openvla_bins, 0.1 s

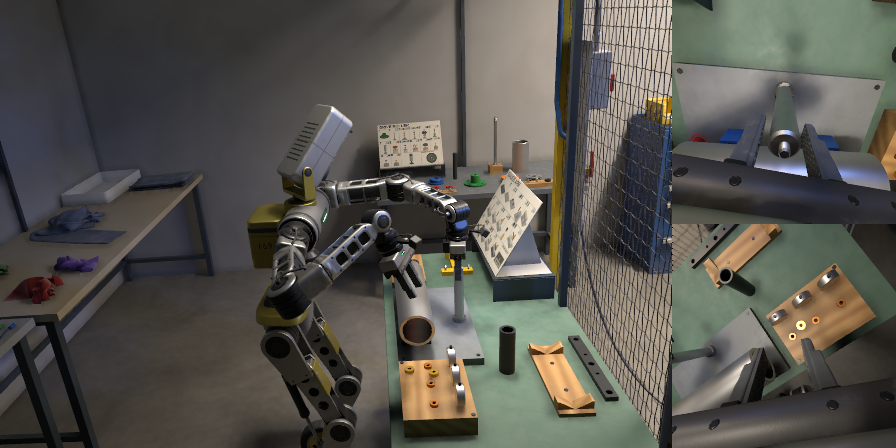R 204 167 1433, 50 83 26, -41 49 -77, 40. L 389 156 1753, 10 93 35, -20 37 -91, 42. Base. Camera 1775, -10 -93 -35

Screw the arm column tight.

128 128 128 128 128 128 92 128 127 128 124 90 114 97 128 128 128
